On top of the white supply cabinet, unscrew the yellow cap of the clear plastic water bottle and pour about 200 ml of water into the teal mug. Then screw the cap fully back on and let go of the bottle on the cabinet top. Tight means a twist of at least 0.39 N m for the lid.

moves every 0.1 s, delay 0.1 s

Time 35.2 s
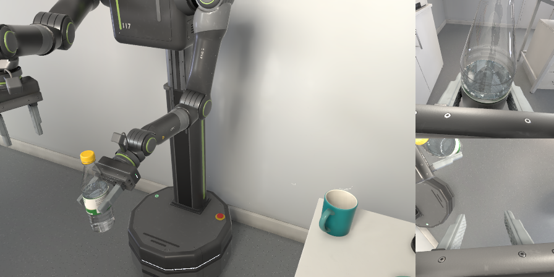C531 R394602420500600500428500430057e395558493 L422642408449531420416501554056e487625516

L444500515500519500500
L445499515500519500500
L450498514500518500500
L456498513500516500500
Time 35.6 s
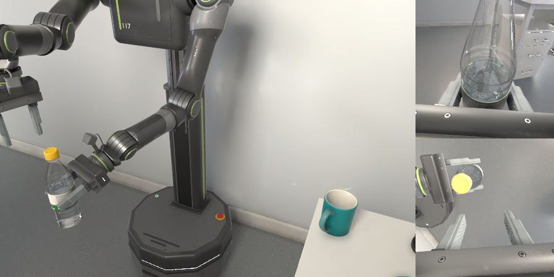C531 R394602420500600500428500430057e395558493 L399642413429531437434501575056e478622510

L467498511501512500500
L479498507501508501500
L490498504
L498498503500501500500
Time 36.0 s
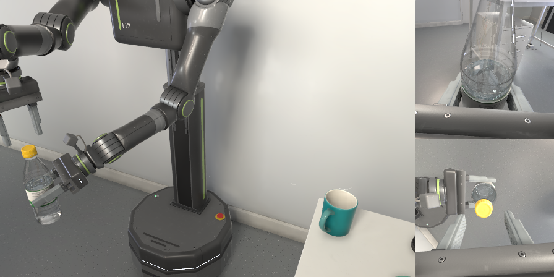C531 R394602420500600500428500430057e395559493 L388642416421531446443500582056e474619505

hold
hold
hold
hold
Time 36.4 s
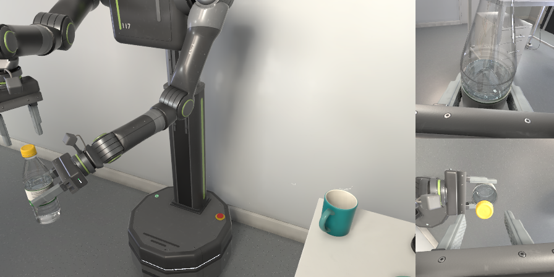C531 R394602420500600500428500430057e395559493 L388642416421531446444500583056e474619506

L500499501
L501499500
L501499501
hold
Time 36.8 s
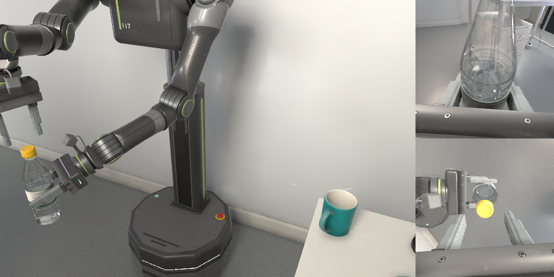C531 R394602420500600500428500430057e395559493 L389642416421531446444500583056e475619505

L500498502
hold
R500502503
R500507503
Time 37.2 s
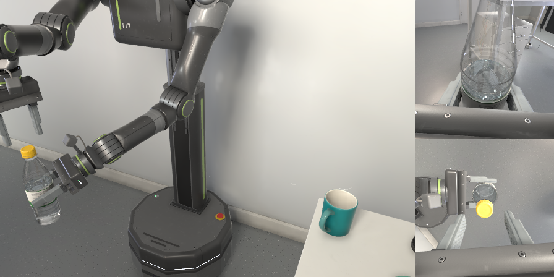C531 R394603420500600500428500430057e395558493 L389642416421531446444500583056e475619505

R501512503
R501516504
R501515504500500500490
R501511504
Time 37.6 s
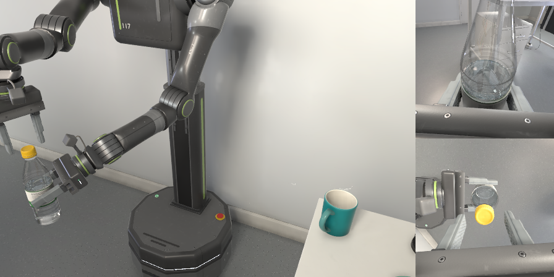C531 R394609420500600500428500430057e395560494 L388642416421531446444500583056e474619505

R500506504
hold
hold
hold
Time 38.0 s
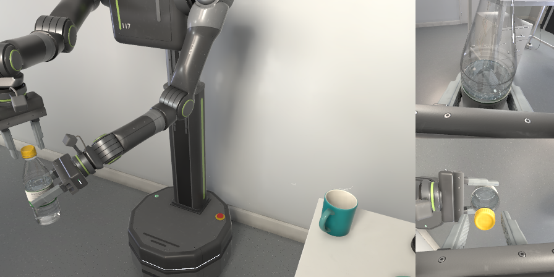C531 R394611420500600500428500430047e395561494 L388642416421531446444500583056e475619505

R500498504500500500460
R500499504500500500460
R500499504500500500467
hold
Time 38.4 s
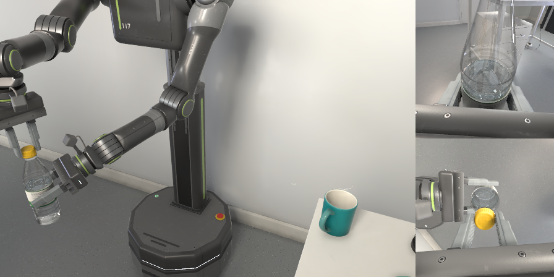C531 R394611420500600500428500430030e395560494 L388643416421531446444500583056e474619505

R500498504499495500500
R501498504499485500500
R500499504500474500500 L500498503500502500500
R500498504500462500500
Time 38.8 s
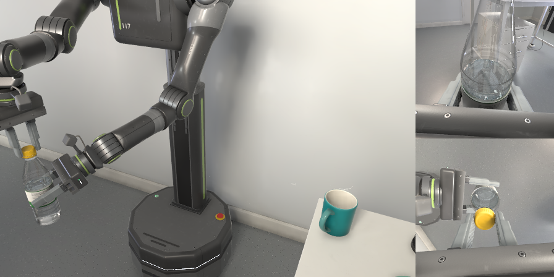C531 R394611420500600500443500418030e395560494 L389643416422531445442500582055e474619506

R500498504500453500500 L500498502500504500500
R501499504500448500500 L500498502
R501498504500446500500
R501498504500445500500
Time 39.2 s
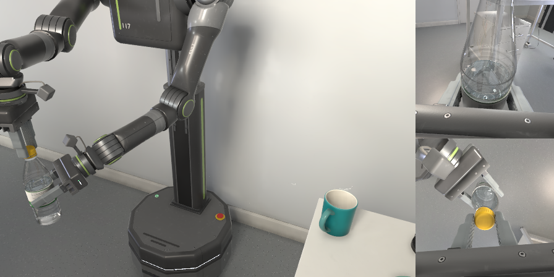C531 R394611420500600500515500401030e395560494 L389643416421531448445500584055e475619505

R500498505500445500500 L500498501500499500500
R500498505500445499500
R500499505500445499500
R500498505500445500500
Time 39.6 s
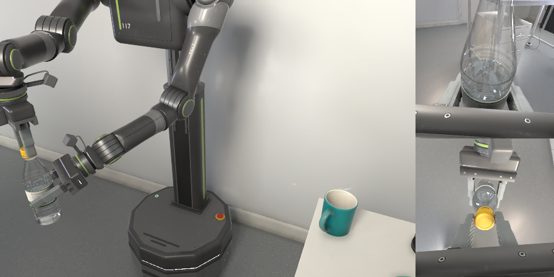C531 R394611420500600499584500445030e395561494 L389642416421531447444501583055e475619505

R501498505501445500500
R501498504501445500500
R501498505501445499500
R500498505501445499500
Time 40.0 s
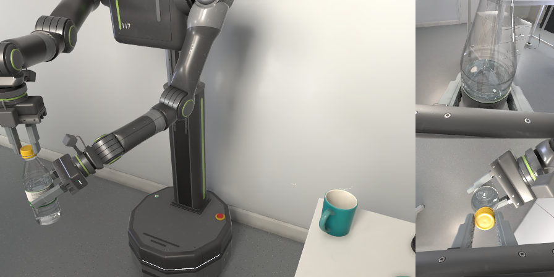C531 R394611420499600499597501526030e395561494 L389642416421531447444500583055e475619505

R500498505501445500500
R500498505501445500500
R500498505501445500500
R500498505501445500500
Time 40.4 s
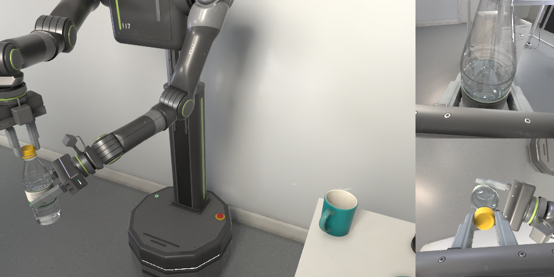C531 R394611419500600499545501589030e395560494 L388643416421531447444500583055e475619505

R500498506501445500500
R500498506501445500500
R500498505501458500500
R500498505501480500500
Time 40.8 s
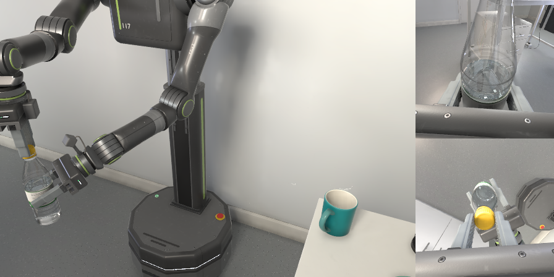C531 R394611420500600499471501596030e395560494 L388643416421531447444500583055e475619505

hold
hold
R500498505500477500500
R500497505500454501500
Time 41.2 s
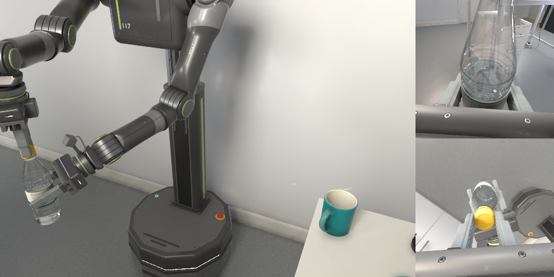C531 R394611420500600499454501589030e395561494 L388643416421531447444500583055e475619505

R500496505501446501500
R500496505501448501500
R500495505500461500500
R501496504500475499500 L500497502
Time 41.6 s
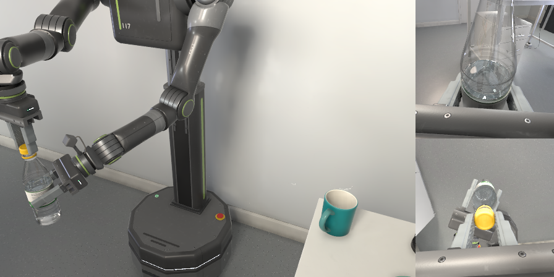C531 R394609420500600500407500536030e395560494 L389643416421531447444500583055e475619505

R500497503500488500500
R500498504
hold
hold
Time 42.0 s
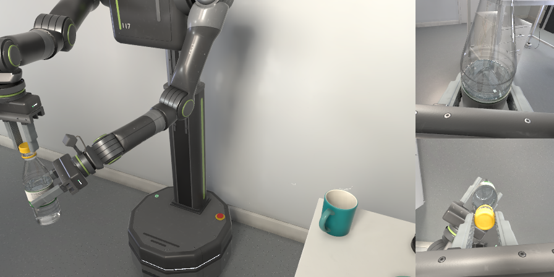C531 R394609420500600500403500526030e395560494 L389642416421531447444500583055e475619505

hold
hold
R501491504
R501484504 L501498502500499500500
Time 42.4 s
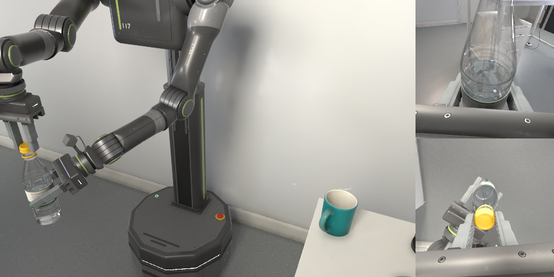C531 R394608420500600500403500526030e395560494 L388642416421531447444500583055e475619505

R500482504 L508498502501497501500
R500485504 L517499502502496501500
R500491504 L530500502503493502500
L541499502505489503500
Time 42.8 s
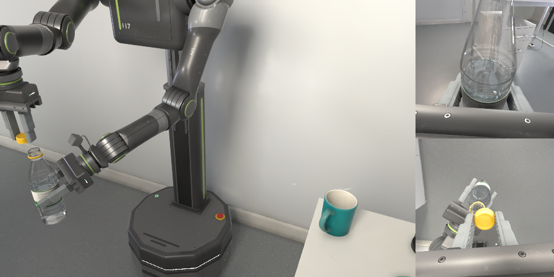C531 R394602420500600500403500526030e395558493 L396643416424531443439497579055e478621509

L550500503507486503500
L555500503507485503500
L557500503507485504500
L557500503507484504500
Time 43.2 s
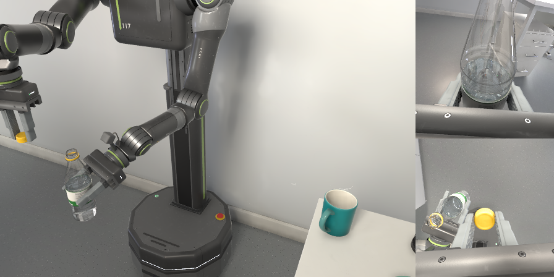C531 R394602420500600500403500526030e395557493 L420643417437535431424485563055e490626520

L557501503507484503500
L557501503507484503500
L557501504508485504500
L557500504507485504500
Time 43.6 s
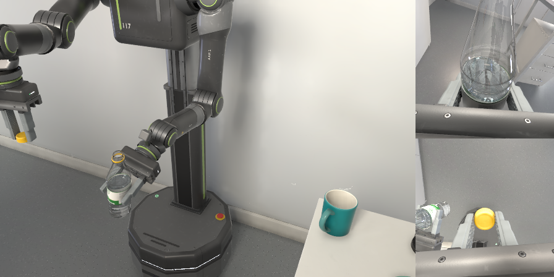C531 R394602420500600500403500526030e395557493 L445644418452541422412475541055e503628527

L557500504507484503500
L557501504507484503500
L557501504507484503500
L557501505507484504500
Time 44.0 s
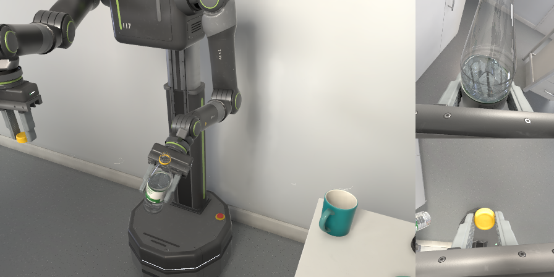C531 R394602420500600500403500526030e395557493 L470645419469548418407467516055e520628530

L558501505508484504500
L558501505508485503500
L557501505507485503500
L557501506507484503500
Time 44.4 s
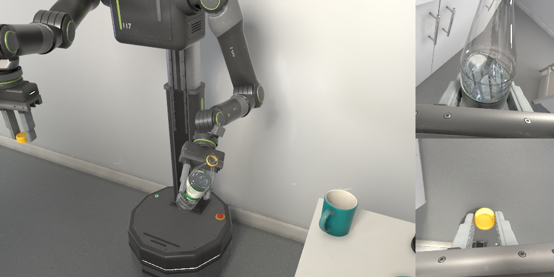C531 R394602420500600500403500526030e395557493 L496646421485556419408461490055e540622530

L556500506507484503500
L556501506507485503500
L557501507508485503500
L557501507508484504500
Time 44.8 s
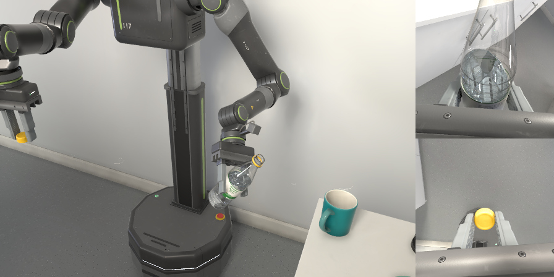C531 R394602420500600500403500526030e395557493 L521647423500565424416459465055e560610527

L555501507507484504500
L553501507507485503500
L545501507507488505500
L535503506507491508500
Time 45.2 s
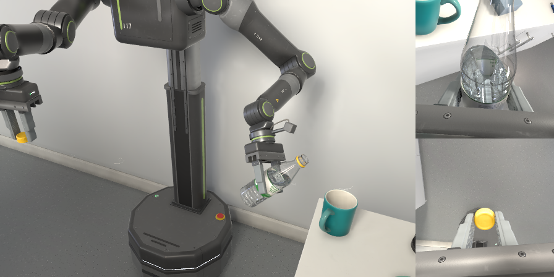C531 R394602420500600500403500526030e395557493 L544649426511574433429459443055e576594524

L520505505508494511500
L508506504508497514500
L501505503506499515500
L499504502505500514500
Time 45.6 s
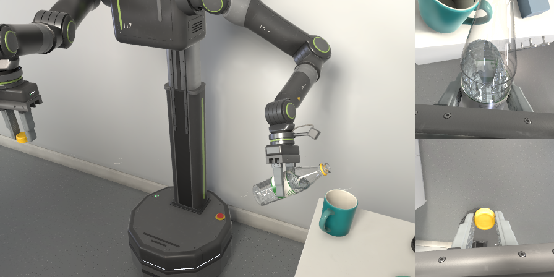C531 R394602420500600500403500526030e394557493 L550652427499582442441453434055e582583520

L499502502503500511500
L499499502501499507500
L499498502
L499498501500500501500
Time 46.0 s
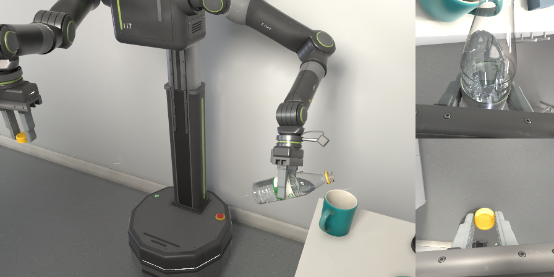C531 R394602420500600500403500526030e394557493 L550653427490583445447449432055e584581520

hold
hold
hold
hold
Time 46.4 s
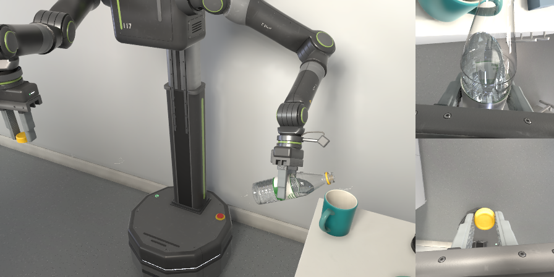C531 R394602420500600500403500526030e394557493 L550653426490583445447449432055e584581519

hold
L499497503
hold
hold
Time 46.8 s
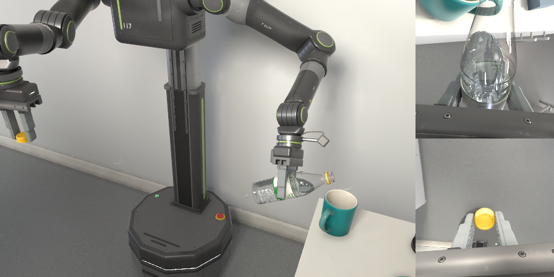C531 R394602420500600500403500526030e394557493 L550653427490583445447449432055e584581520

L499498502501500501500
L499501502502500505500
L499504501504500510500
L497503501504501511500
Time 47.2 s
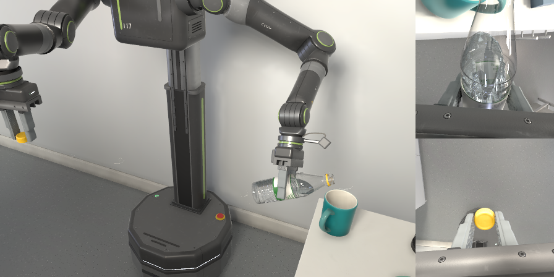C531 R394602420500600500403500526030e394557493 L549655427484584448451447430055e584580519

L496499502504501511500
L496493502504500510500
L496490502503500509500
L496489503503500509500
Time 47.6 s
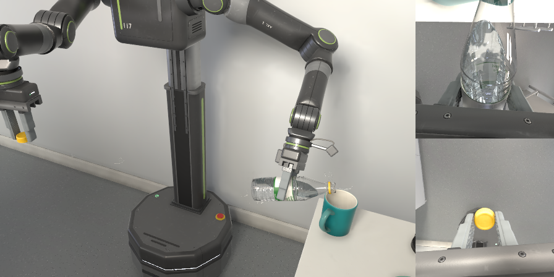C531 R394602420500600500403500526030e394557493 L548653427470583453459444428055e585577517

L497489503503500508500
L498490502502500506500
L498492502501500505500
L499494502501500503500
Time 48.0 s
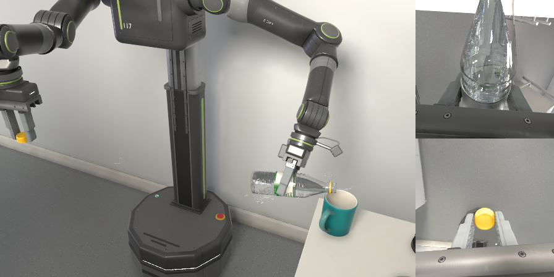C531 R394602420500600500403500526030e394557493 L547650427462581456465443426055e586573516

L499496502501500502500
L499496502
L499496502500500501500
L499496502500500501500
